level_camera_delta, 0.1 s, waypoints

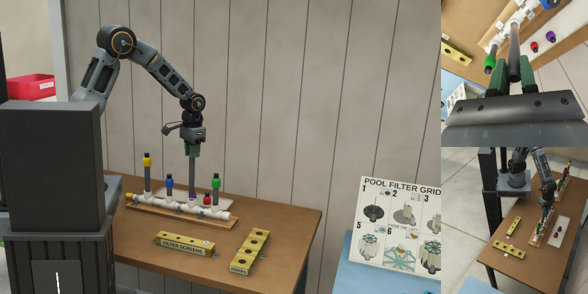R -87 514 1472, 1 100 0, -57 0 82, 20. Base. Camera 774, 1 31 95, 100 -3 0

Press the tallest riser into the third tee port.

R501531501500501500480 B500500500
